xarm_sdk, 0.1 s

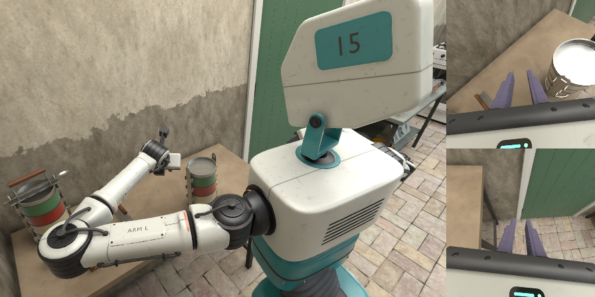R 514 -360 154, 66 0 -75, 0 -100 0, 22. L 494 276 226, 64 -20 -74, -38 -92 -8, 31. Base. Camera -259 423 831, 73 -38 -57, -45 -89 2
right.set_servo_cartesian([514.5, -359.8, 153.9, -179.9, -41.7, 0.2])
right.set_gripper_position(145)
left.set_servo_cartesian([494.5, 275.7, 225.9, -173.9, -41.7, -26.8])
left.set_gripper_position(207)
base.move(0.0, 0.0, 0.0)

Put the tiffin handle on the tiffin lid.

right.set_servo_cartesian([514.3, -359.7, 154.0, -180.0, -41.7, 0.2])
left.set_servo_cartesian([501.6, 313.5, 200.9, -172.4, -41.5, -18.8])
left.set_gripper_position(233)
base.move(-0.2, 0.0, 0.0)
